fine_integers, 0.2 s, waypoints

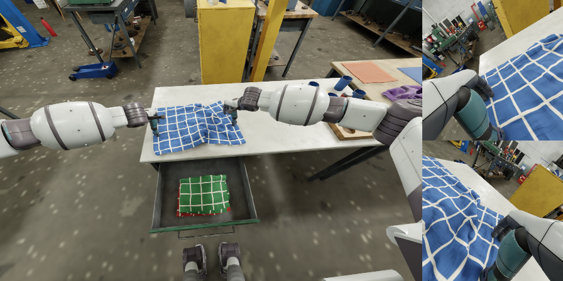R 741 -171 821, 1 -1 -100, 96 27 1, 80, tips 21 8 154, 30 108 154, 6 108 155. L 706 254 820, 1 1 -100, -98 -18 -1, 80, tips 21 -8 153, 30 -108 155, 6 -108 154. Base. Camera 178 -7 1444, 55 -5 -83, -9 -100 0
74131,-17067,82093,18901,24965,1,8003,2133,767,15366,2978,10810,15438,561,10811,15463,70628,25379,82030,-24015,20108,-24,7983,2105,-763,15281,2952,-10775,15482,552,-10798,15413,0,0,0

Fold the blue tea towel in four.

74135,-17070,81987,18916,24970,-9,7892,2148,694,15318,2978,10610,15538,561,10613,15463,70642,25401,81921,-24026,20122,-9,7691,2104,-1164,15381,2952,-10675,15482,552,-10596,15512,10,13,2
